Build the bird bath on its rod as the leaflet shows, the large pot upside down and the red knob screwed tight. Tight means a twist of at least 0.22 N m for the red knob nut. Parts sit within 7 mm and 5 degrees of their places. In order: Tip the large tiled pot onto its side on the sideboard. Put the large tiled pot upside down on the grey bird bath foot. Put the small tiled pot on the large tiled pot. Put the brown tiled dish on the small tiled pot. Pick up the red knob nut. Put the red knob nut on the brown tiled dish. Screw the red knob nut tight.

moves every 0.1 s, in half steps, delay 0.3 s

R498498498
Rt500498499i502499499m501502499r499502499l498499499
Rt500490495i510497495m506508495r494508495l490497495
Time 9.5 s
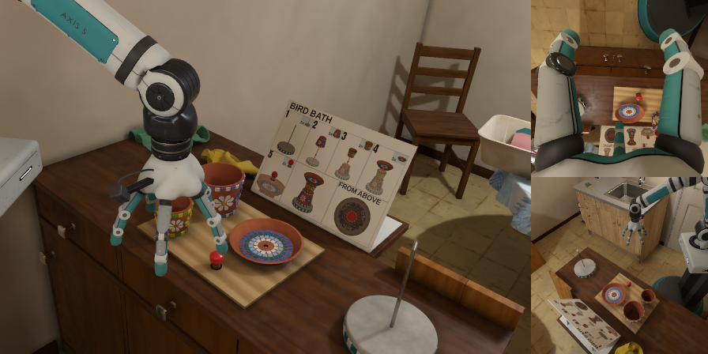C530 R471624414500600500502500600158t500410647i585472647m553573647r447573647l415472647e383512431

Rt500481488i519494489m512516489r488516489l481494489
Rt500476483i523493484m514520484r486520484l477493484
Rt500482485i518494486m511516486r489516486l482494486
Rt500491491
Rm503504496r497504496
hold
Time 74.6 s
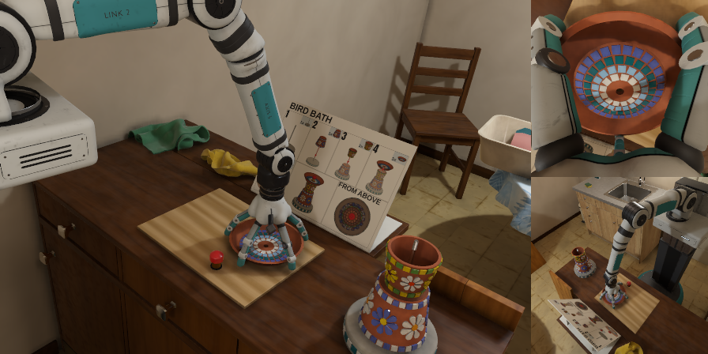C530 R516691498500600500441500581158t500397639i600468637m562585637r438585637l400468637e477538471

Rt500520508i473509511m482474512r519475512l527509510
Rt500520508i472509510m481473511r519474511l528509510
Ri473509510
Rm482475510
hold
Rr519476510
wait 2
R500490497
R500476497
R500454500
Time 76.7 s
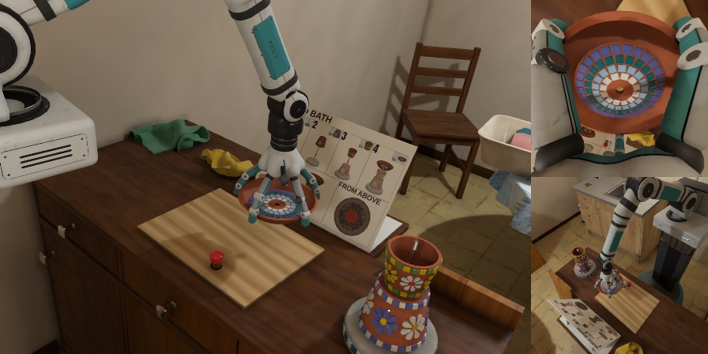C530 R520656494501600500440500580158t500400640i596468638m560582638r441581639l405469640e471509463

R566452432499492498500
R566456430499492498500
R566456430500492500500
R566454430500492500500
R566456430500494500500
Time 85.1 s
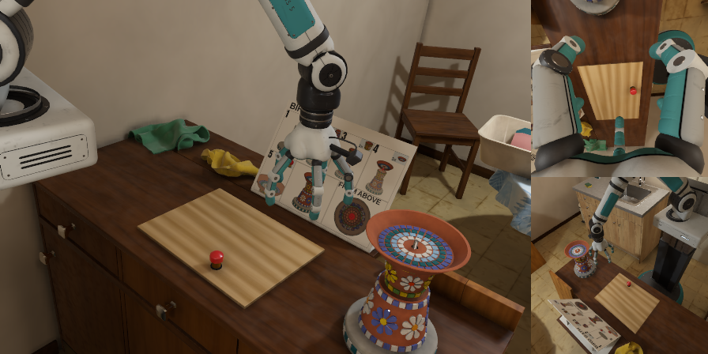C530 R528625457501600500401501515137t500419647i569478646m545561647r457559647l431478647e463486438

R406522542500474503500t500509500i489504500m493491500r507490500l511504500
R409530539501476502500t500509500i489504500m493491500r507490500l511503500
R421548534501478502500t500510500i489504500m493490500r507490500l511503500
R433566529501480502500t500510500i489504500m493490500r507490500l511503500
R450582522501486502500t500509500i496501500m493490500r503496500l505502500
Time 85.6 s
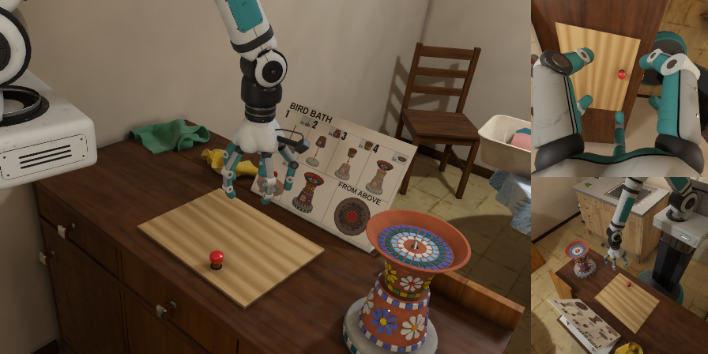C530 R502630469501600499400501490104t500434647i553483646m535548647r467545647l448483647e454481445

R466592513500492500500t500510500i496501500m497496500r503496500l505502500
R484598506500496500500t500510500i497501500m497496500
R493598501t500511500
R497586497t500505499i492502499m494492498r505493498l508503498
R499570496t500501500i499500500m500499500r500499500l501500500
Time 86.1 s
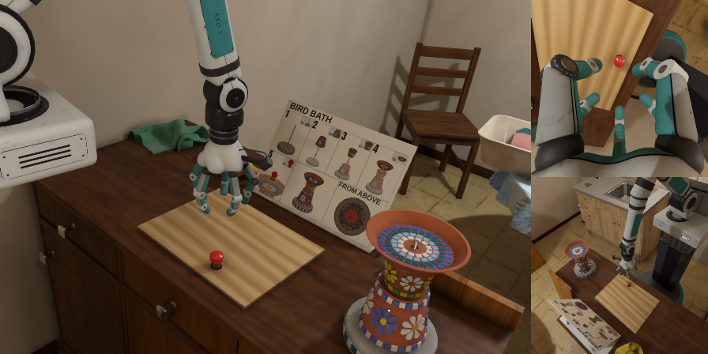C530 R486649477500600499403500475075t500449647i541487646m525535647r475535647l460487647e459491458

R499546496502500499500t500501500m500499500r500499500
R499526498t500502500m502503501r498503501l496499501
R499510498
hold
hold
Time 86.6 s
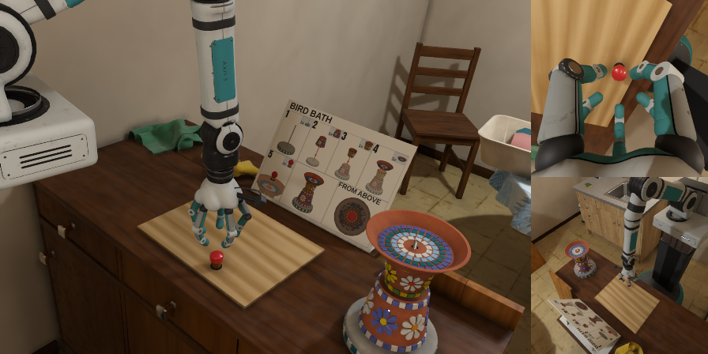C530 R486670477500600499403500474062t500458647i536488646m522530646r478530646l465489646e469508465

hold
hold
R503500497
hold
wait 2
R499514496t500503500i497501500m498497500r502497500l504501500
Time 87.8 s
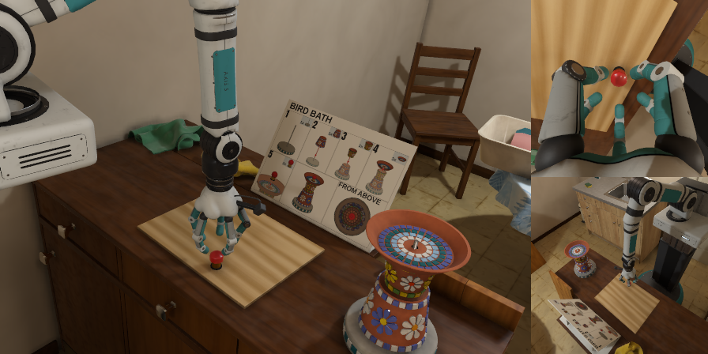C530 R486675477500600500403500474061t500461646i536488646m522531647r477531647l463488647e471513466

R500516497t500511500i489503500m493490499r507491499l511504499
Rt500503500i495501500m496495499r501499499l501501499
Rt500506497i492502496m494491495r507491494l510503495
Rt500517489i477507484m484478483r516477483l525508484
R499500498t500527482i466511473m478469471r523468471l537512472
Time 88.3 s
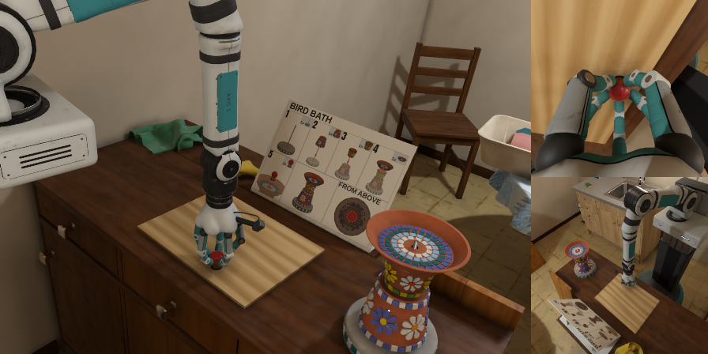C530 R486686477500600500403500474029t500478647i522493647m513519648r486519648l478493648e474522469

Rt500527482i466511473m478469471r523468471l537512471
Rt500520488i474509482m482475480r519474480l530510480
Rr519475480l529510480
hold
hold
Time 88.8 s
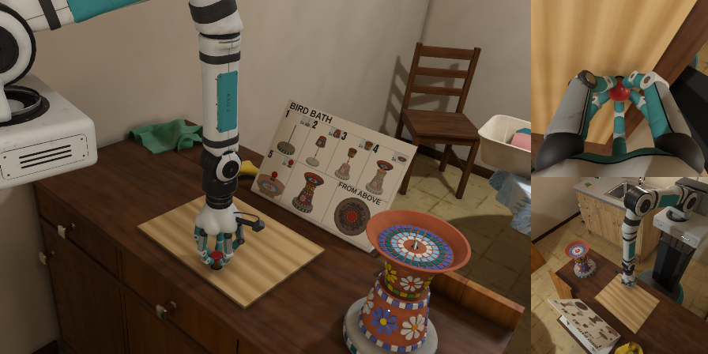C530 R486686477500600500403500474026t500479646i519494646m512517647r487517647l479493647e474523469

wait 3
R499486498
R500470497
R500448497
R502430496
R509412495t500523485i470509478m481472476r521472476l533512476
R518402490500502500500t500526483i467510475m479470472r523469472l536513472
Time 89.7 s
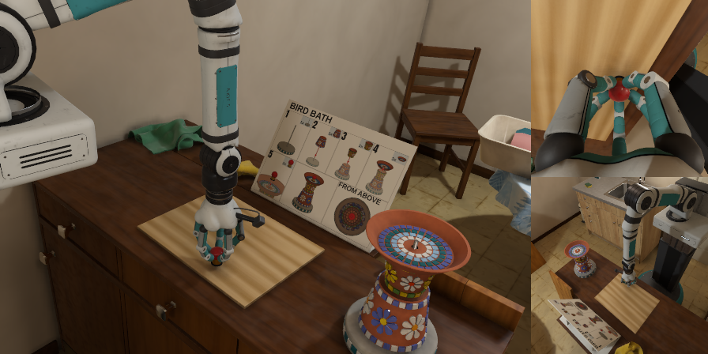C530 R486682477500600500403500474026t500479646i520494646m512517647r487517647l479493647e473520468

R530402482500504500500t500528480i464511471m477467468r525467468l538514468
R543408476501506502500t500528481
R556416470501508502500l538513469
R566426466498508501500
R575438461498510501500
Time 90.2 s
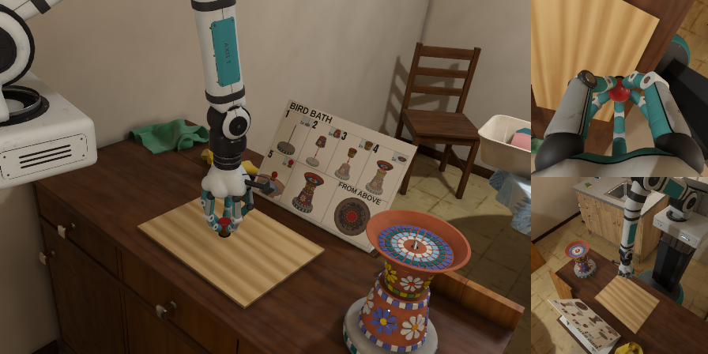C530 R491658474501600500403501476026t500479646i519494646m512517647r487517647l479493646e466499460

R581448459500510500500
R585452458500510500500
R585452458500512500500
R582452458499512498500
R582452458499512498500
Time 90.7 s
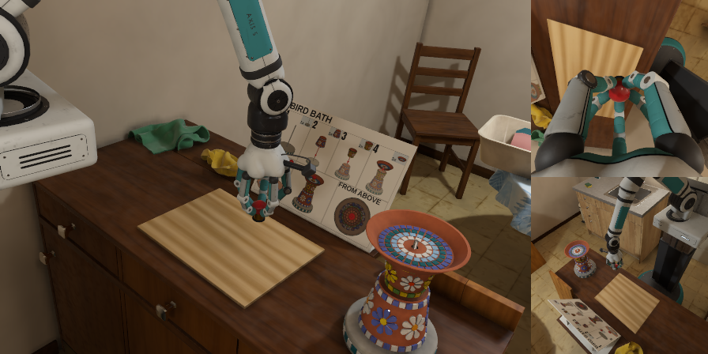C530 R511640465500600501401500485026t500479646i519494646m512517647r487517647l480493646e464489446

R584452459500510500500
R585454458500510500500
R584454456499512498500
R582454458500512500500
R584452459500510500500
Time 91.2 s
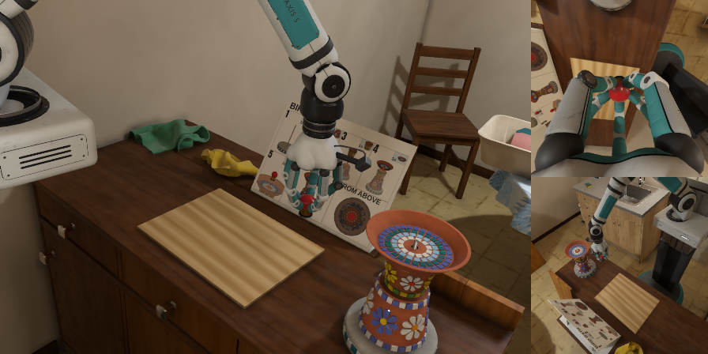C530 R532629455500600501400500494026t500479646i519494646m512517647r487517647l480493646e467489437

R582452458500510500500
R582452458499512498500
R581454459499512498500
R582460460500512500500
R579470460500510500500
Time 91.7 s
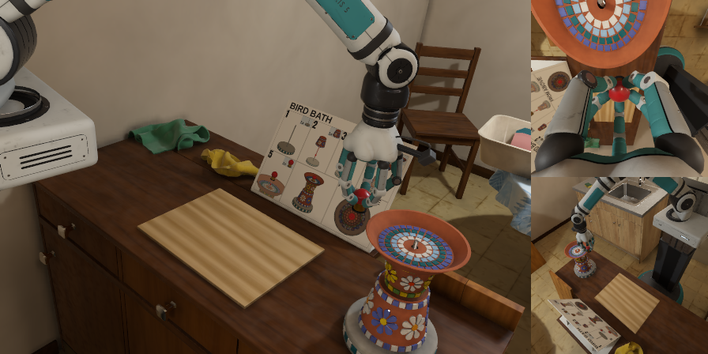C530 R557615442499600501400499506026t500479646i519494646m512517647r487517647l480493646e473495430

R566496466499508498500
R549522474500508497500
R529546485
R516554491
R505544496
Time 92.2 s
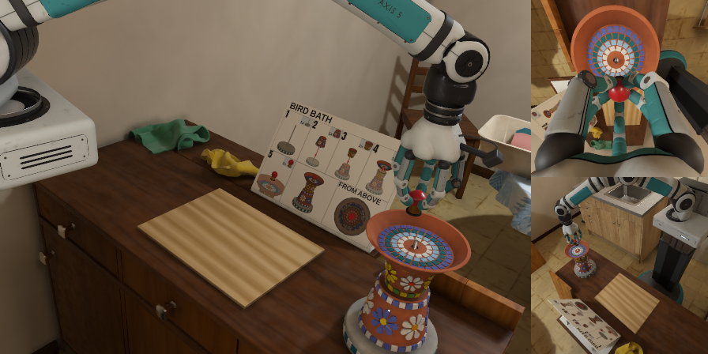C530 R578609432499600500401499516026t500479646i519494646m512517647r487517647l480493646e482508426

R499526498
R496510501
hold
hold
R497496500500502500500
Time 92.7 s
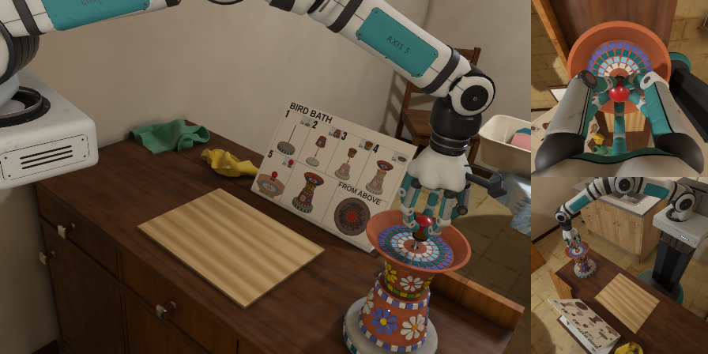C530 R582620430500600501401500517026t500479646i519494646m512517647r487517647l480493646e487518425

hold
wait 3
R496496501
R494496502
hold
hold
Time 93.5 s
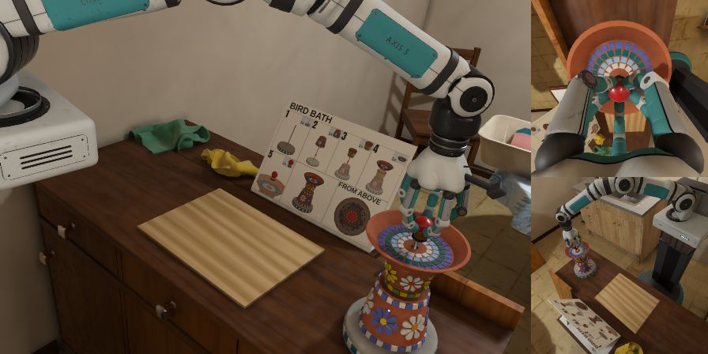C530 R582621430500600501402500518026t500479646i519494646m512517647r487517647l480493646e487519425

Rt499527481i465512471m476467467
hold
hold
R496502501
R494506500
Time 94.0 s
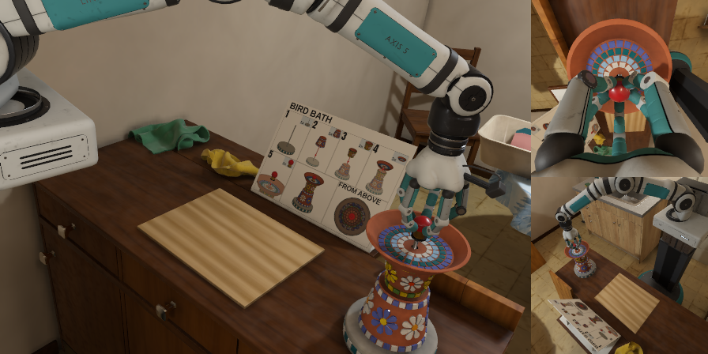C530 R581621430500600501402500518026t500479646i519494646m512517647r487517647l480493646e487518425

R494508500497500500500
R496508501
R497508503t499527482i465511472l538514470
R497508500
R496506498
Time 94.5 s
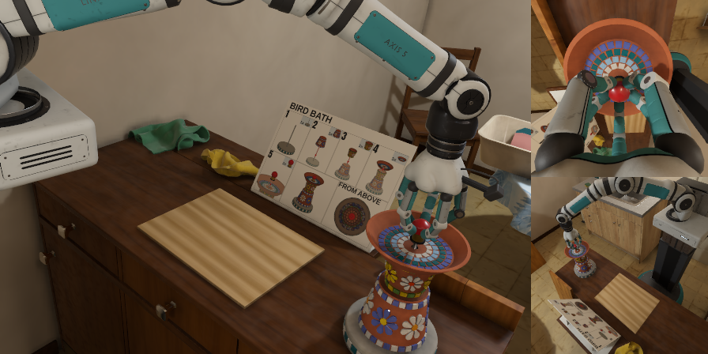C530 R581622430500600500402500518026t500479645i519494646m512517647r487517647l480493646e487519425

R496508498
R497508500
R497506500
hold
hold
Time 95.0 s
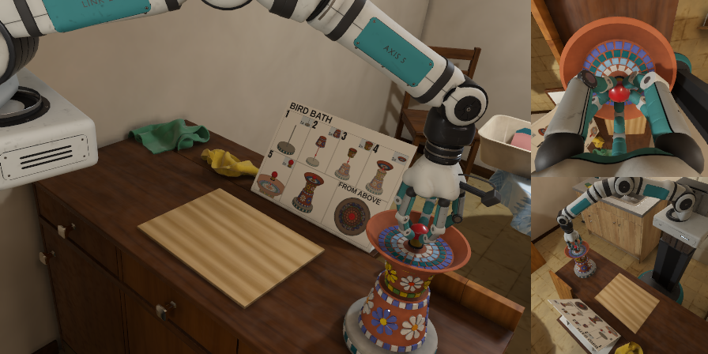C530 R581626430500600499402500518026t500479646i519494646m512517647r487517647l479493646e488520425

R497504500
R497504500500508500500
R497504500500544500500
R497504500500584500500
R497504500499602498500
R497504500499606498500
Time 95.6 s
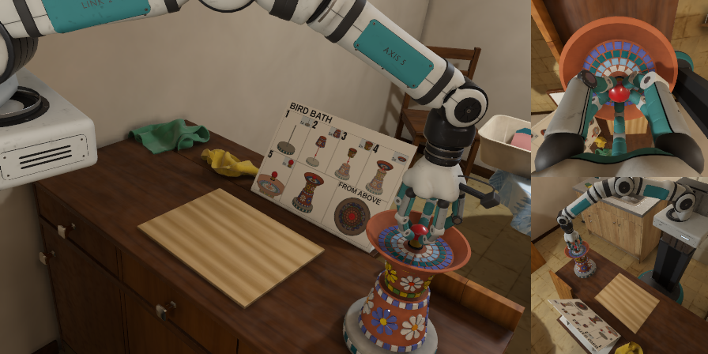C530 R581626431500600500402500520026t500479646i519494646m512517647r487517647l480494646e488521425

R497504500500606500500
R497504500500608500500
R497504500500608500500
R497504500500606500500
R499504498498606501500
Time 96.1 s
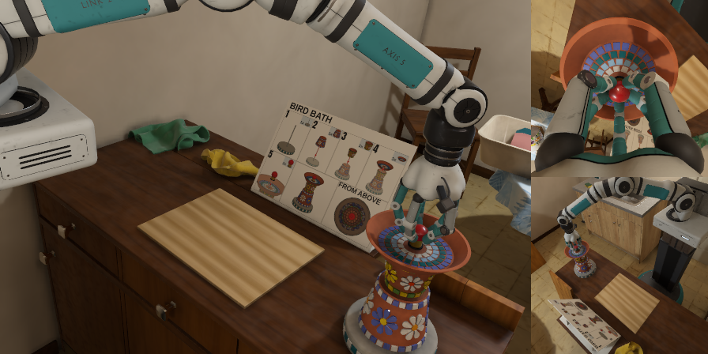C530 R581626431500600500462500593026t500479646i519494646m512517647r487517647l480494646e488521425

R499504498498606501500
R499504498500606500500
R499504498500608500500
R499504498500608500500
R499504498500606500500
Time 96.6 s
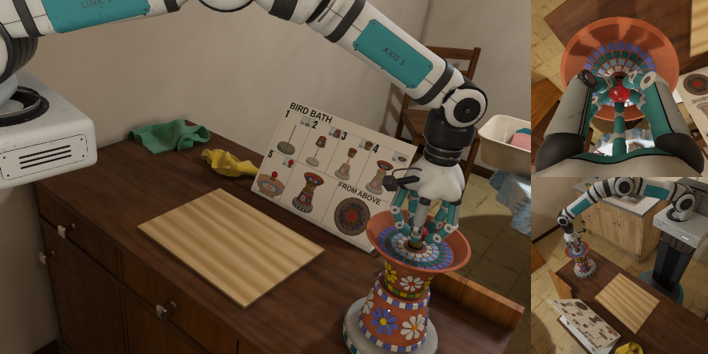C530 R581626431500600500557500582026t500479646i520494646m512517647r487517646l480494646e488521425

R499504498500606500500
R499504498500606500500
R499504498500606500500
R497504497500608500500
R497504497500608500500
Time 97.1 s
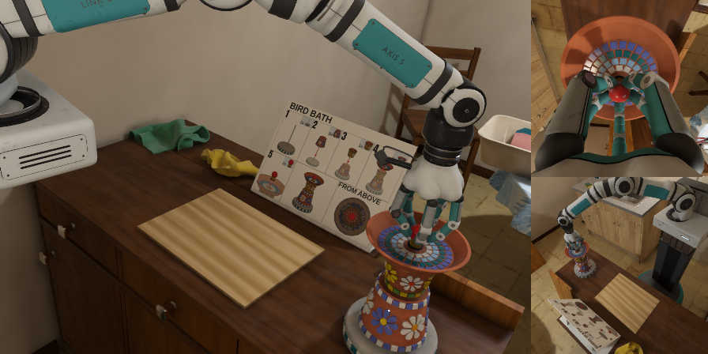C530 R581626431501600500600499498026t500479646i519494646m512517647r487517646l480494646e488521425

R497504497501606502500
R497504497501606502500
R497504497500606500500
R497504497500606500500
R496504498500608500500
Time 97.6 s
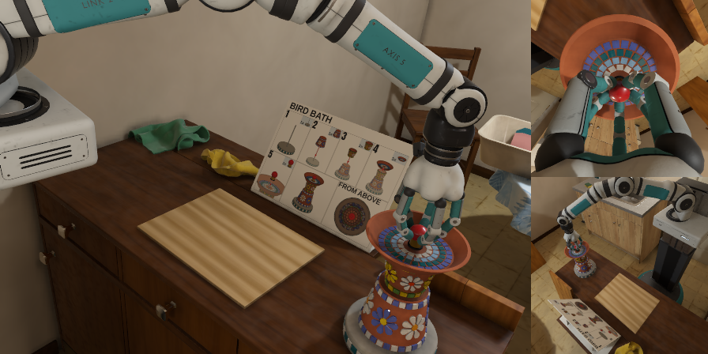C530 R581626431500600500553500415026t500479646i519494646m512517646r487517646l480494646e488521425

R496504498500608500500
R496504498500606500500
R496504498499606498500t499527482i466512473
R496504498499608498500t499527482
R496504498502606499500t499527482
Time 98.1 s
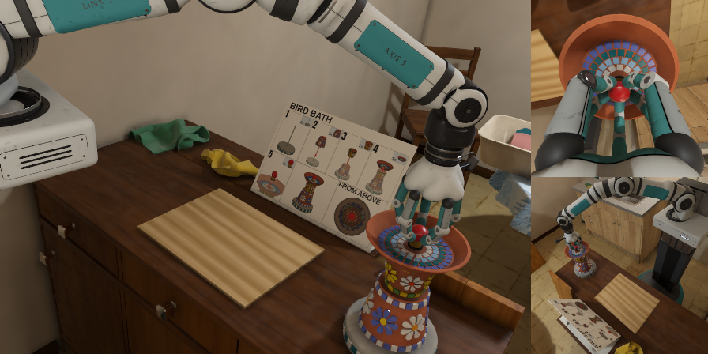C530 R581626431500600500458500409026t500479646i519494646m512517646r487517647l480494646e488521425

R496504498502578499500t499527482
R497504500500538500500t499527482
Rt499527482r524466469
Rt499527482r524467469
Rt499526483i467512474m476468468r523468471l536513471
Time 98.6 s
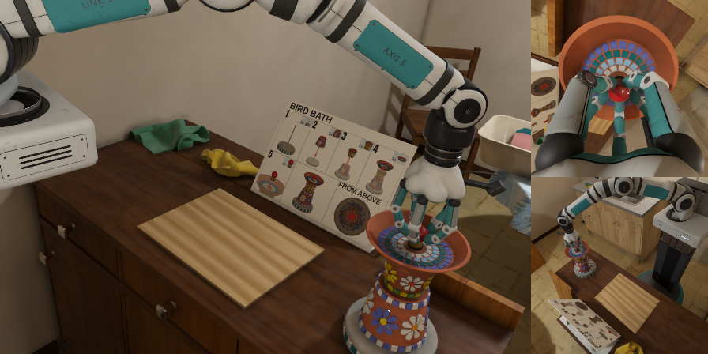C530 R581626431500600500404500470026t500479646i520494646m512517646r487517646l480494646e488521425

Rt499513493i482506490m487483488r512483489l520507489
R497500500t500499500i499500500m500499500r501500500l501500500
R497500500500498500500i501500500m501500500r500501500l499500500
hold
Rt500500499i500500499m500500499r500500499l500500499
Rt500499499i501499499m500500499r500500499l499500499
R496500498499474498500t500495500i505498500m503504500r497504500l495498500
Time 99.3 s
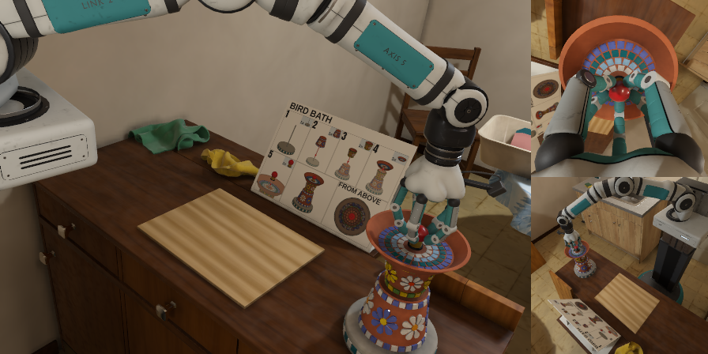C530 R581626431500600500404500472029t500478646i521494646m513518647r486519647l478493647e488521425

R496498498500430500500t500492501i507497501m505506500r496506500l493498500
R497496500500402500500i506498501l494498500
R497498500500396500500t500497501m502503500r499502500l497499500
R497496500502396499500l500499500
R497496500500394500500t500501500l501500500
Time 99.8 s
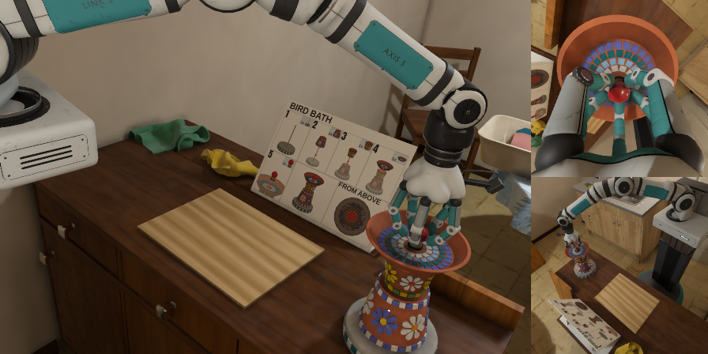C530 R581626430500600500414499449039t500473646i526492646m516522647r484522647l474492646e488521425

R497498500500394500500m500499500
R496500501500394500500
R497498500500396500500
R497496500500396500500
R497498500500394500500
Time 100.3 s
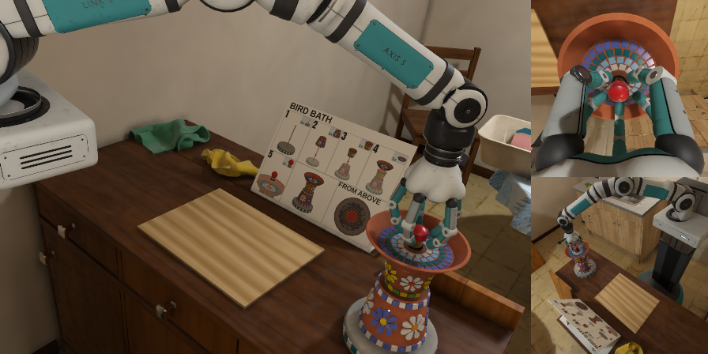C530 R581626430500600500495500400044t500470647i529491647m518525647r482524647l471490646e488521425

R497498500500394500500
R496498501500394500500
R496498501500394500500
R497496500500396500500
R497498500498396501500
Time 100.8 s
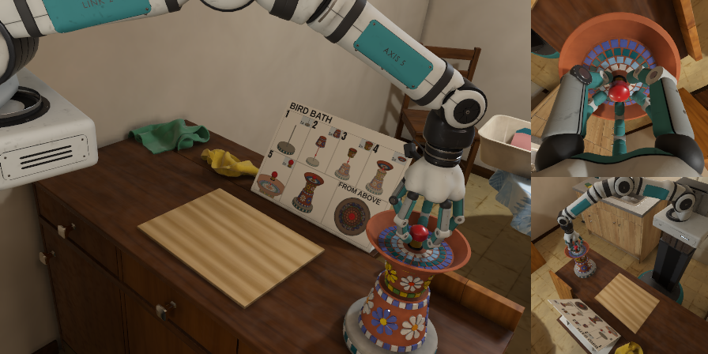C530 R581626430500600500581500441044t500470647i529491647m518524647r482524647l472491646e488521425

R497498500498394501500
R497498500500394500500
R497496500500396500500
R497496500500396500500
R497498500500394500500
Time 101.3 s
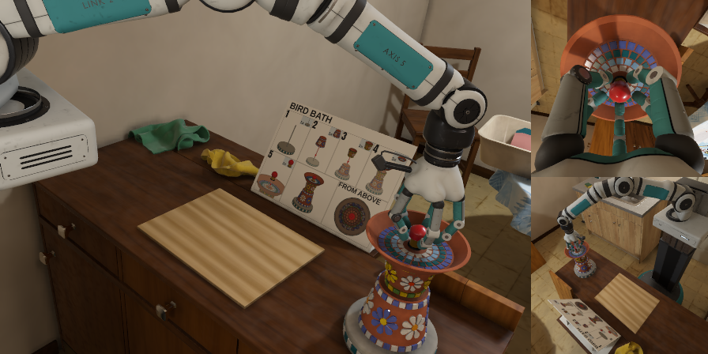C530 R581626430500600499597500526044t500470647i529491647m518524647r482524647l472491646e488521425

R497498500500394500500
R496498501500394500500
R496496501500394500500
R497496500500396500500
R497498500500396500500
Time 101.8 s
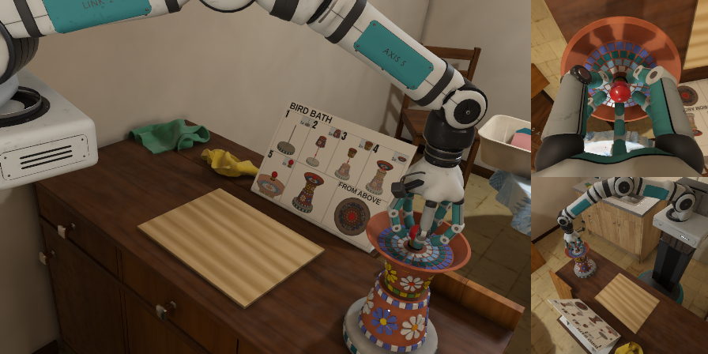C530 R581626430500600500531500595044t500470647i529491647m518524647r482524647l472491646e488521425

R497498500500394500500
R497496500500394500500
R497496500500396500500
R497498500500408500500
R497498500500446500500
